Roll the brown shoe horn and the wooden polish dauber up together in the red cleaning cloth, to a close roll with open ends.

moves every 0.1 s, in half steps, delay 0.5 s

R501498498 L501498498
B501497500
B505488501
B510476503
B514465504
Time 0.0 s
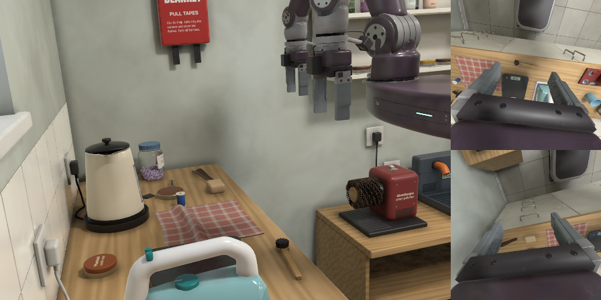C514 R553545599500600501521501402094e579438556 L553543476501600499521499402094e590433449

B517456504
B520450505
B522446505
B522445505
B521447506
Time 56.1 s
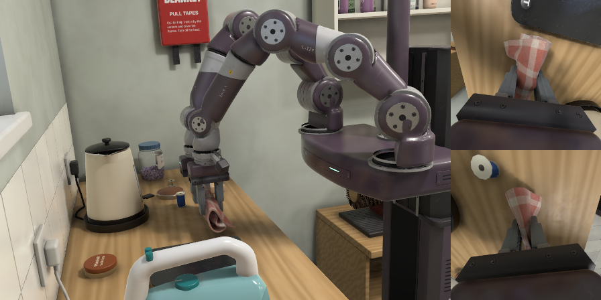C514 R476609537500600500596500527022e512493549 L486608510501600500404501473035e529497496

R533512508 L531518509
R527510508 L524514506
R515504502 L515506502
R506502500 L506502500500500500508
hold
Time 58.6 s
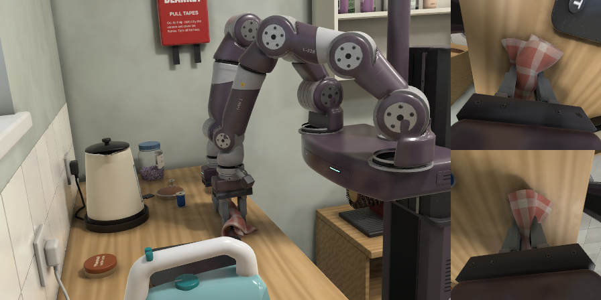C514 R489617541500600500596500527021e513495549 L498618514500600500404500473036e530500500

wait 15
R502500500500500500540 L502498500500500500530
R502500500500500500540
R502500500500500500540
R502498500500500500515
hold
hold
R502498500500500500513 L501498498500500500513
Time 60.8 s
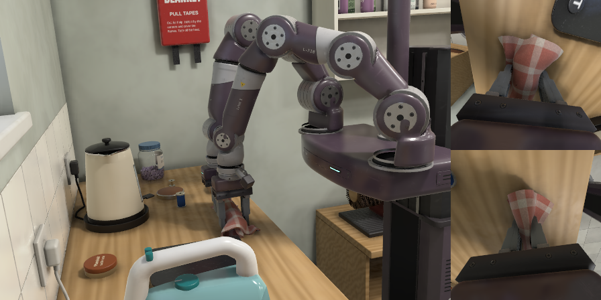C514 R489617541500600500596500527051e513495549 L498618514500600500404500473066e530500500

R501476504 L503478495
R499440513500500500511 L506444492500500502520
R499418529 L516422480
R500416549 L529416460500500500500
R500438543 L525438461
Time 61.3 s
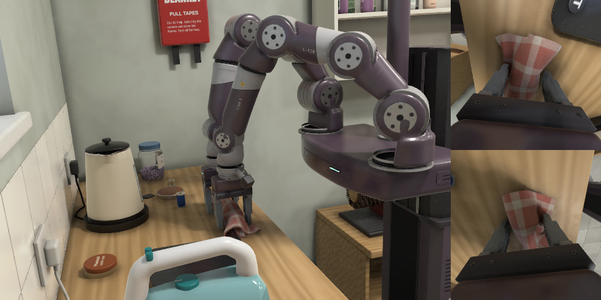C514 R489617541500600500596500527079e513495549 L498618514501600500404500473071e530500500

R501472520 L512474481
hold
L500500498
R502500500500500500489 L502498500500500500488
R508502500500522502500 L510502500500478500500
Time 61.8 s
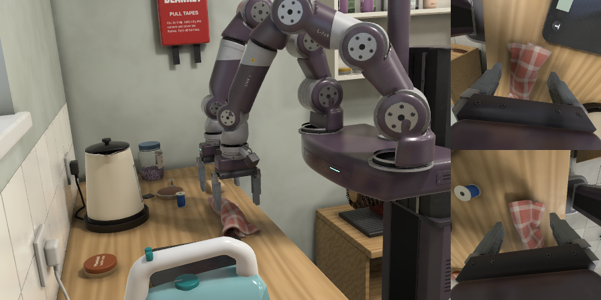C514 R489599550499600500596501527090e523482557 L503600507499600500404499473091e540486493

R516506500500556502489 L516508498500444500488
R520510499502576500500 L518512498500424500500
R518512498502582500489 L518512500502418500488
R518512498500582500500 L518512500502418500500
R520512497500582500489 L520512499500418500489
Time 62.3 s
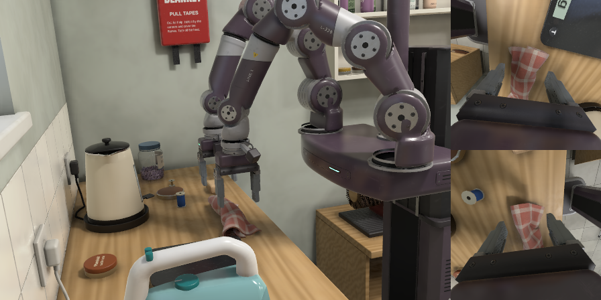C514 R488599550500600500598500521079e523482558 L503600507500600500406500467079e540485493

R520512499500582500500 L520512499500418500500
R518512500500582500489 L518512500502418500489
R518510500500582500500 L518512500502418500500
R518510498502582500500 L518512500500418500500
R514508499502560500500 L514508499500440500500
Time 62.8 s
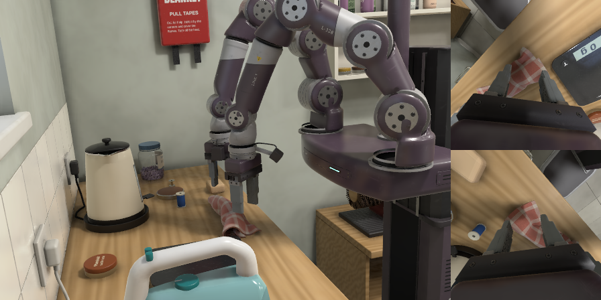C514 R493603550500600500585500448045e523483557 L508604506500600500455500411045e541486494

R508504500500526500500 L508502498500474500500
R504500499 L504500499500494500500
hold
R502498500500500500497
R505512495 L502512501
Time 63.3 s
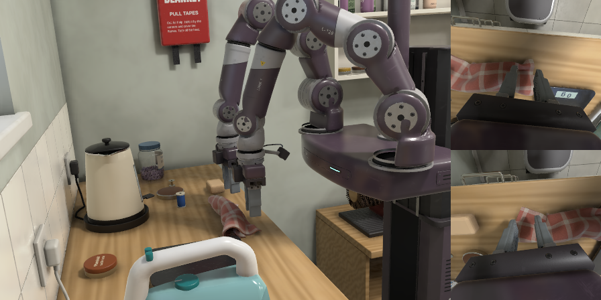C514 R497606550501600501530500404034e522484556 L512607506500600500525500403034e541487495

R507536488 L501536504
R505546486 L499544502
R501538489 L498536500
R501528496 L498528500
R501522498 L502522500
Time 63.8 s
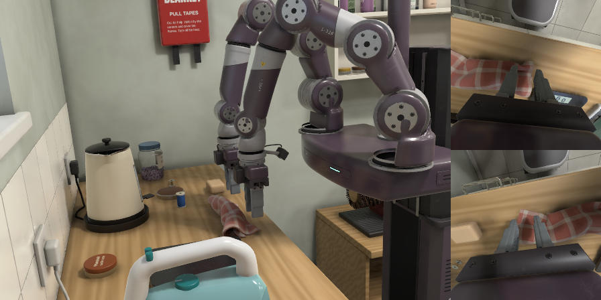C514 R498607550501600500527500404031e522485555 L512609507500600499527499404034e540488495

R501514498 L502514500500500502497
hold
L501502498
hold
hold
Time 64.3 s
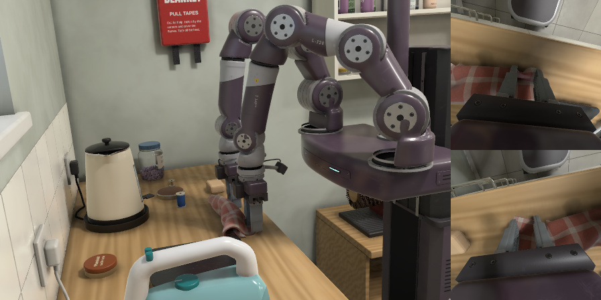C514 R498618547501600500527500404031e515493552 L511618507501600499527499404034e534496498

hold
hold
hold
hold
hold
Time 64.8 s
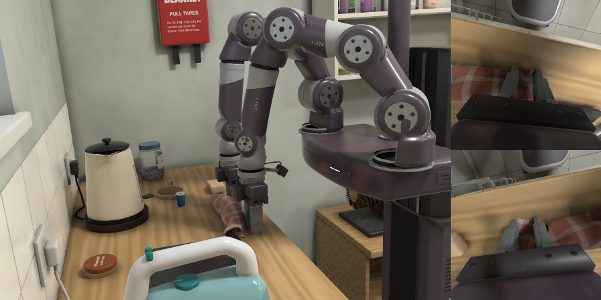C514 R498618547501600500527500404031e515494552 L511619507500600500527500404031e534496498

hold
hold
hold
hold
hold
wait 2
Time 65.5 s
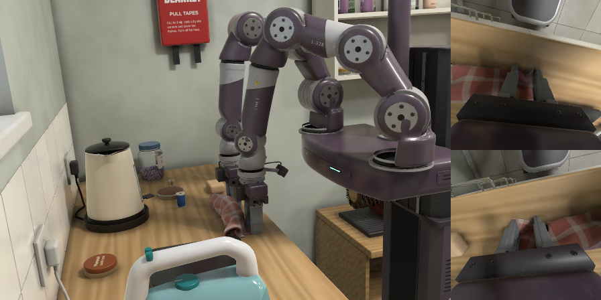C514 R498618547501600500527500404031e515494552 L511619507500600500527500404031e534496498

hold
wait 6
R502500500500500500492 L501502498500500500492
hold
hold
hold
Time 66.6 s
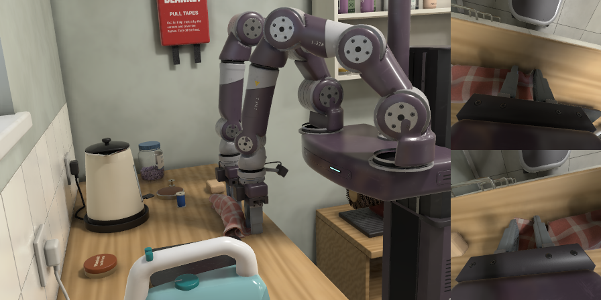C514 R498618547501600500527500404031e515494552 L511619507500600500527500404031e534496498

R502500500500500500494 L503502497500500498494
hold
hold
L502502500
R502500500500500500492 L502502500500500500493
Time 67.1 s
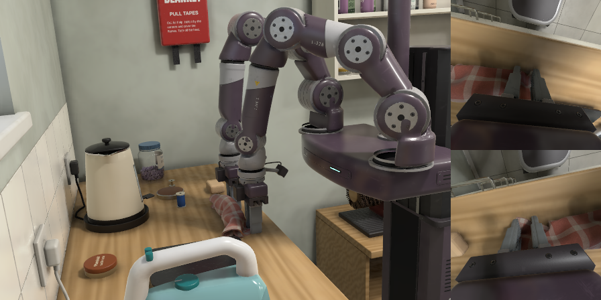C514 R498618547500600500527500404024e515494552 L511619507499600500527500404024e534496498

hold
hold
hold
R502500500500500500497 L503502497500500500496
R502500500500500500497
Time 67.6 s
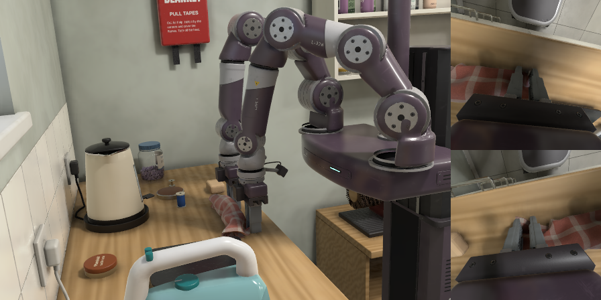C514 R498618547500600500527500404011e515494552 L511619507500600500527500404012e534496498

L502502500
R502500500500500500495
hold
hold
hold
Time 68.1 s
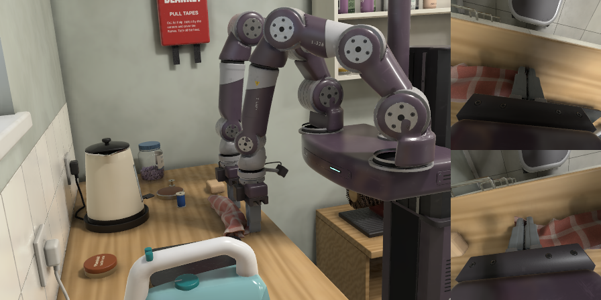C514 R498618547500600500527500404006e515494552 L511619507500600500527500404007e534496497

hold
hold
hold
hold
hold
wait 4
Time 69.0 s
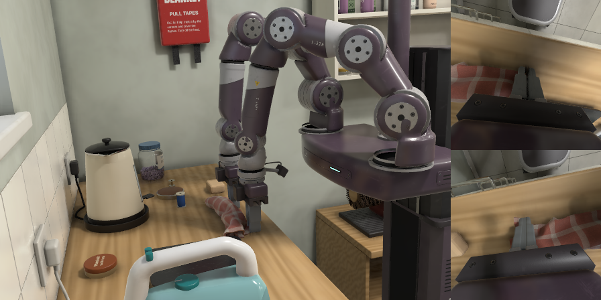C514 R498618547500600500527500404000e515494552 L511619507500600500527500404007e534496498

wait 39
R502492500
R504482499500500500523
R508476498
R512474499502500500540
R512474499
R512478499
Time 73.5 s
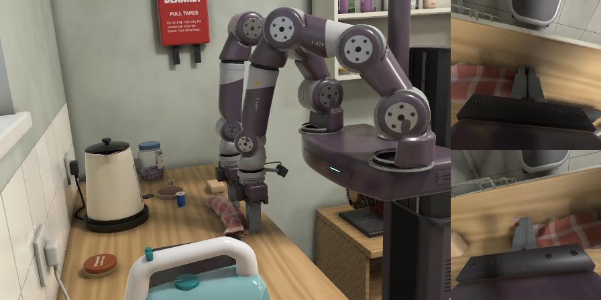C514 R498618547500600500527500404000e515493552 L511619507500600500527500404007e534496498

R508486498
R506494499
hold
hold
hold
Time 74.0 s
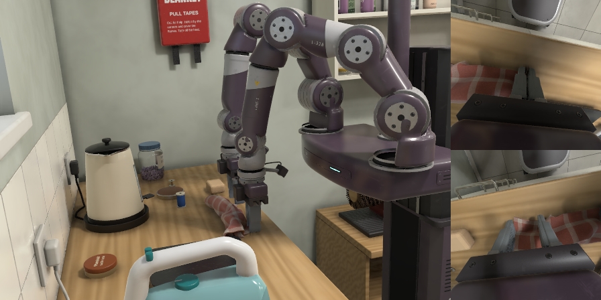C514 R500611547500600501527501404046e520488553 L511619507500600500527500404007e534496498

hold
R493510496500522500500
R487522491500544502500
R489526490500542502500
R492524492500532500500
R497522497
R502518500500504500500
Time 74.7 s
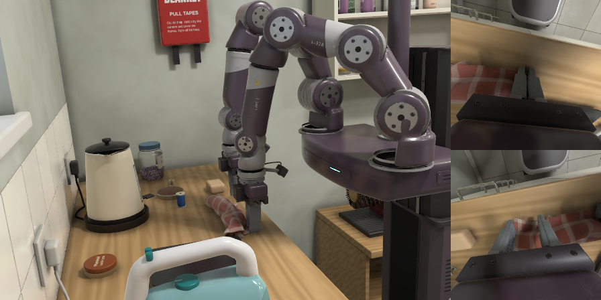C514 R500611547501600501525500403046e520488553 L511619507500600500527500404007e534496498

R502510500
R502506500500500502497
R502506500500500500500
hold
R502506501502500500496
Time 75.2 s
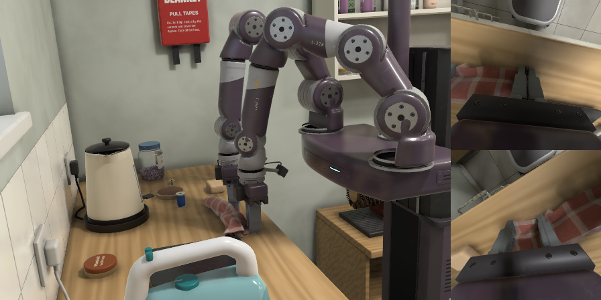C514 R498618545501600501497501400046e515494551 L511619507500600500527500404007e534496498

hold
hold
R502506501501498498503
hold
hold
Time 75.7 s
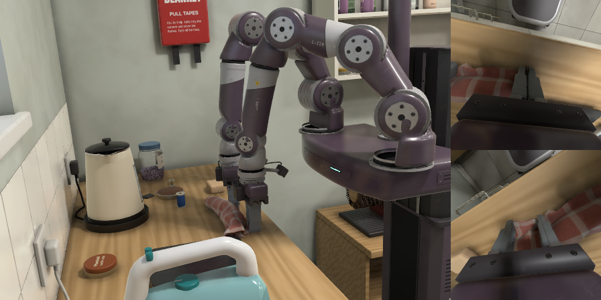C514 R498618545500600499496499400042e515494551 L511619507500600500527500404007e534496498

hold
hold
R502506500502500500490
R503506495502500500490
R502504493502500500493
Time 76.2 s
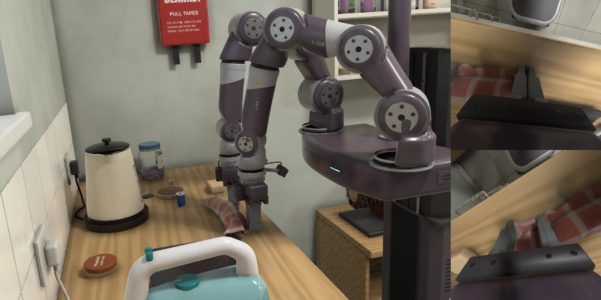C514 R498618545500600499496499400044e515494551 L511619507500600500527500404007e534496498

R502504493502500500490
R502506491502498500491
R502506493501498498490
R502506493
R502506493502500500493
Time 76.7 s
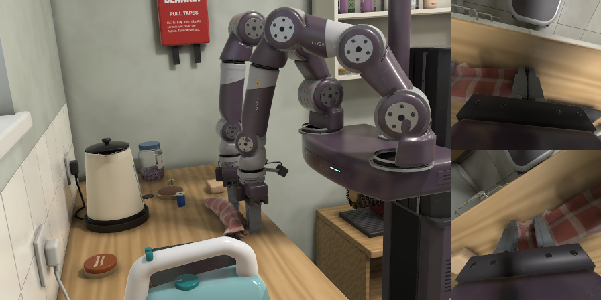C514 R498618544500600499496499400028e515494550 L511619507500600500527500404007e534496498

R502506493
R502506493
R502506491
R502506491
R502506493
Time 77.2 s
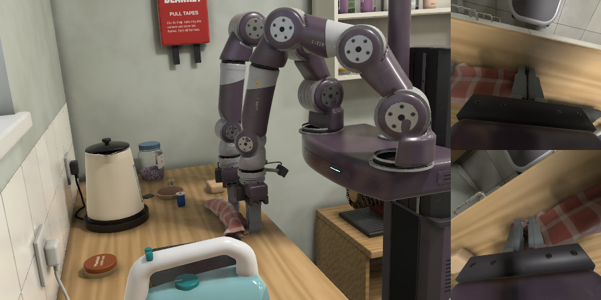C514 R497618542500600500496500400007e515494548 L511619507500600500527500404007e534496498

hold
hold
hold
hold
R503496505500492500500 L504494501
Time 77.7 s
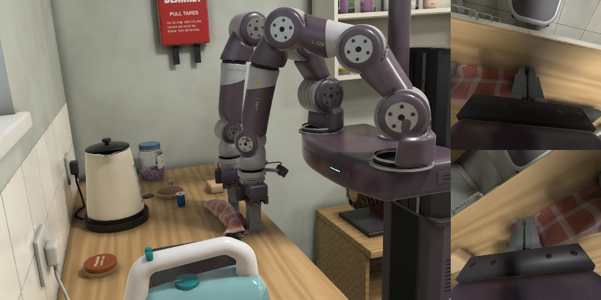C514 R497618540500600500496500400006e516494547 L511619507500600500527500404007e534496498

R507488511500486500500 L509488504
R508482515500484500495 L512482505500500500495
R511480518500482500500 L514482507
R513482519500480500500 L516484508
R514486521500480500500 L518488508
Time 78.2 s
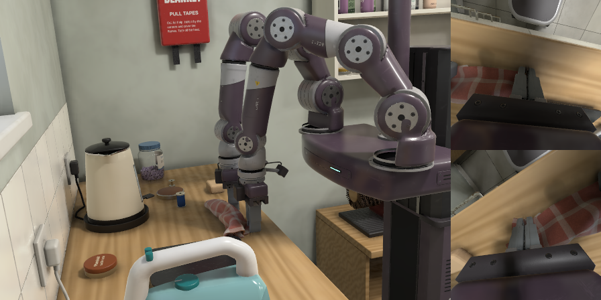C514 R497618541500600500498500400005e516494548 L511619507500600500527500404006e534496498

R515490521500482500500 L522490507
R517492518500484500500 L523492509
R521492517502486500500 L523492509
R522494513502488500500 L522494507
R514496507500492500500 L516496504
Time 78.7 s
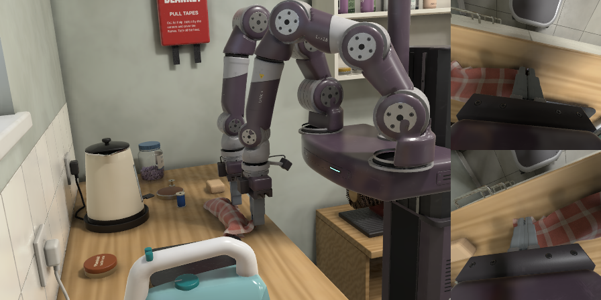C514 R500613546500600500515500401002e519489552 L515615509500600500527500404003e538492498

R507498502
hold
hold
hold
R501490496500500500531
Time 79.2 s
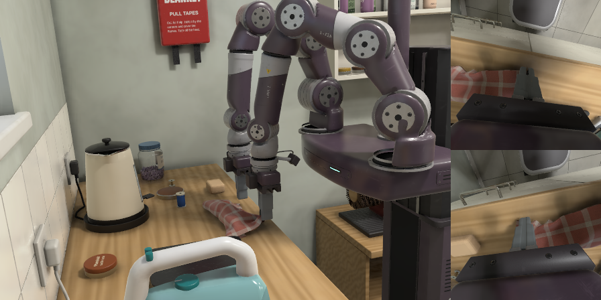C514 R504612550500600500527500404000e521487554 L520613511500600500527500404003e542490500

R498482492500500500540
R497480488500500500540
R498480490500500500522
R500488494
hold
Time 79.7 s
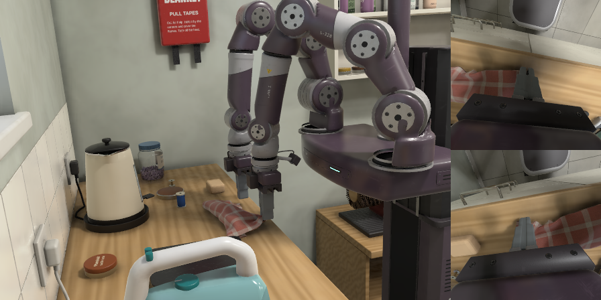C514 R504611550500600500527500404018e522487554 L520613511500600500527500404003e541490500

hold
hold
R502498500
R497506495500500500488
R487520489
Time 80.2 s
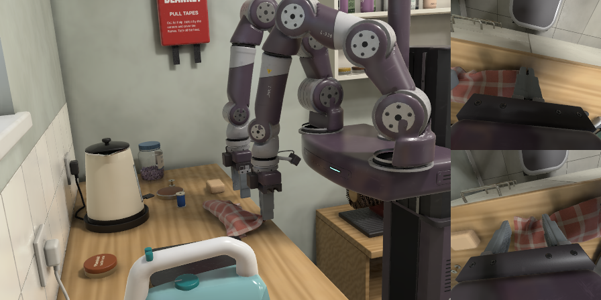C514 R504608548500600500527500404062e524484554 L520613511500600500527500404003e541490500

R485530487500500500496
R487534489
R490532494
R495528497
R500518498
R502508500
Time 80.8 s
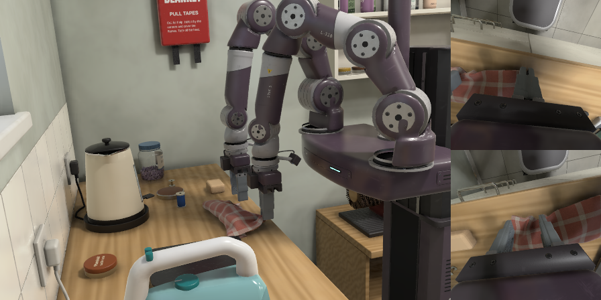C514 R501612546501600500527500404048e520488552 L520613511500600500527500404003e541490500

R502502500
hold
hold
hold
hold
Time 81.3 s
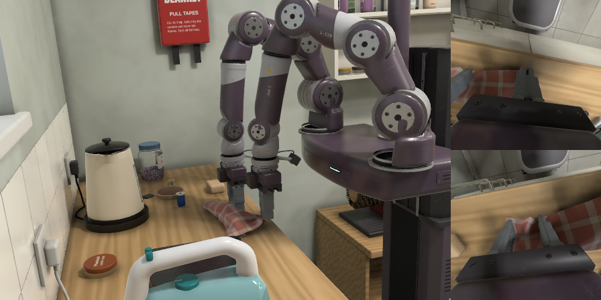C514 R499618545500600500528500404048e515493551 L520613511500600500527500404003e541490500

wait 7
R502502500502500500490
hold
hold
R502502500
R502502500500500502490
hold
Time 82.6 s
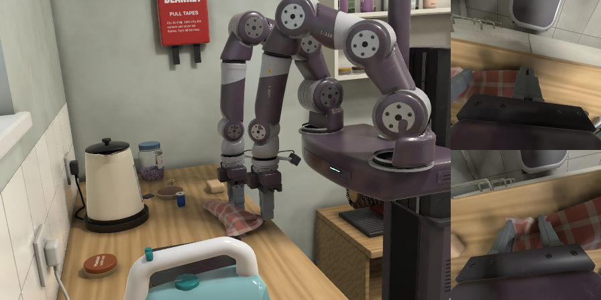C514 R499618545501600500528500404041e515493551 L520613511500600500527500404003e541490500

hold
hold
R502502500502502500490
hold
R502500501500500500490
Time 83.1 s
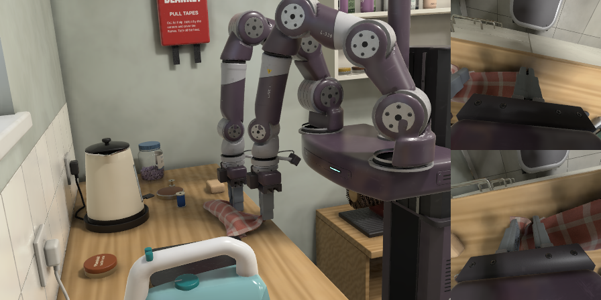C514 R499618545500600500528500404028e515493550 L520613511500600500527500404003e541490500

R502500500
R502500500502500501495 L505500497
R502500500502500501495
hold
hold
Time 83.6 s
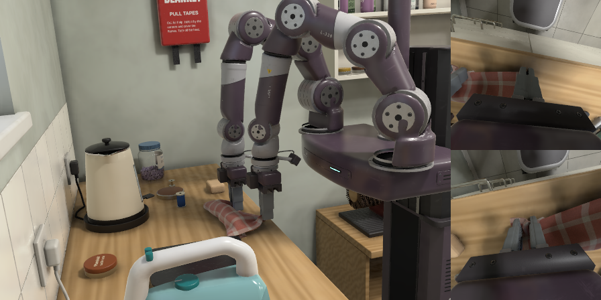C514 R499618545501600500527500404010e516493550 L520613511499600501527501404003e541490500

hold
hold
hold
hold
hold
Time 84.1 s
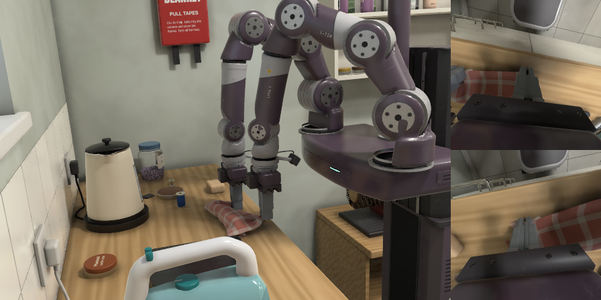C514 R500618544500600500528500404004e516493550 L519613511499600501527501404003e541490500

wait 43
R509490502
R517482502 L507498496
R519480503 L510498498
R522484505 L510498500
R522486505 L508500500
R522488505 L506500500
R522490507 L506500500
R522490507 L506500500
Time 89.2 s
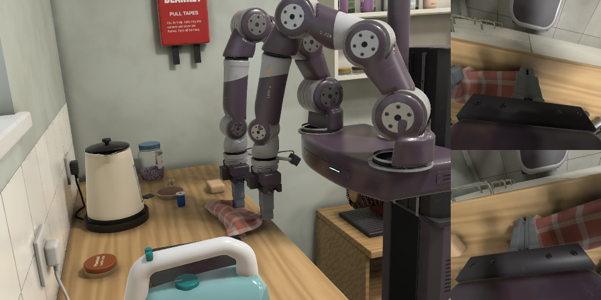C514 R502615544500600500527500404004e518491550 L520613511500600500527500404003e542490500

hold
R506496500 L504498499
hold
L502498500
R502502500 L502500500
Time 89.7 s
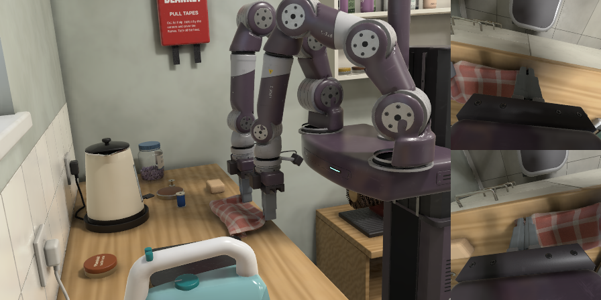C514 R508612546500600500527500404004e522487551 L522613511500600500527500404003e542490501

R501512498 L500510500
R500522498 L498522499
R496524499 L495526497
R493522498500500500512 L495520495500500500510
R495512503 L499510494500500500507
R497502511500500500522 L504504491500500500512
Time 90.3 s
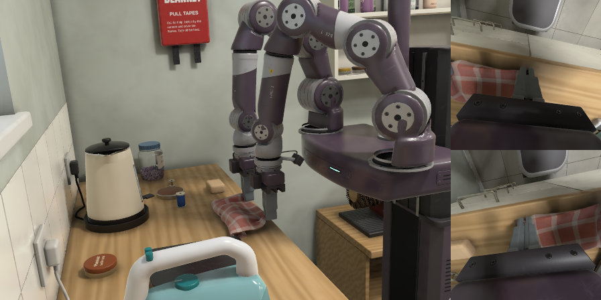C514 R508613546500600500527500404004e522488551 L522614511500600500527500404003e542491501

R498500517 L505500488
R498500517500500500516 L505500488500500500511
R498500515 L505500488
R495496514500500500510 L503496489500500500514
R492476510 L500476492
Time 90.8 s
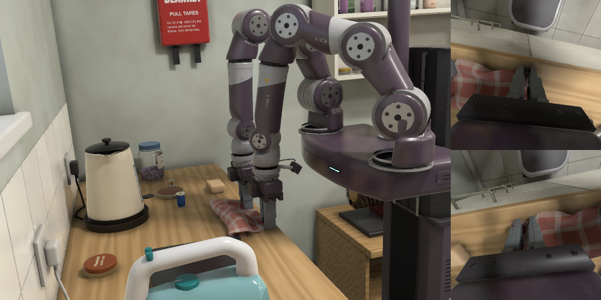C514 R506618547500600501527500404028e518492551 L521619510500600500527500404010e538494501

R489452505500498500510 L492454494500502500515
R483438498500488502500 L479442497498512500500
R474440494500476502505 L467442500498524500508
R471458493500456500500 L465458500500544500500
R473478490500438498505 L467478500500560500506
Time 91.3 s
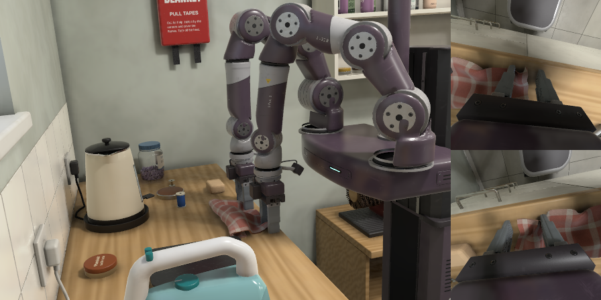C514 R505617551501600500527500404056e517491554 L521618508500600500527500404044e539492499

R475490492500428500500 L469490499498570500500
R477494491500424500504 L473494500498576500506
R479496491500422500500 L475496500498578500500
R482496492500422500505 L475496500500580502505
R480496493500422500500 L475498500500580500500
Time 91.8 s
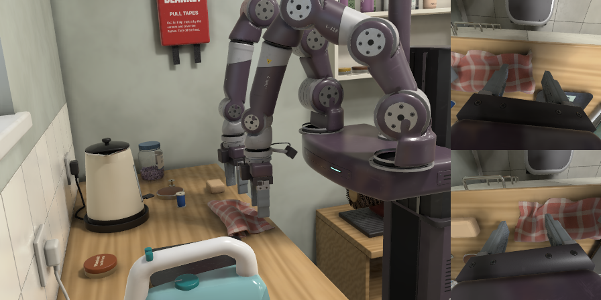C514 R499604550500600500551500414077e524482556 L514605507500600500502501400073e543486495

R479498491498422500504 L475498500498578500506
R479498491498420500500 L475496500499578502500
R482496492500426502500 L476496502500574502500
R488496495500456502500 L485498499500546500500
R498498499500486500500 L498498499
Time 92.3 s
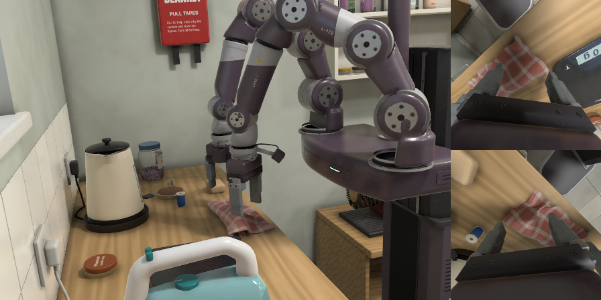C514 R492603548500600500595500470086e521483555 L506604508500600500434500425084e539488494

hold
hold
hold
hold
R510512481 L504514517
